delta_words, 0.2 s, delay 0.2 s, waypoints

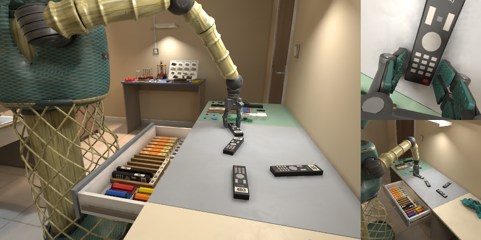R 278 394 1124, 0 100 1, -100 0 -5, 57. Base. Camera 1214, 0 31 95, 100 1 0

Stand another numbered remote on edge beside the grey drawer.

R right 0 tipaway 0 close 26 B500500500
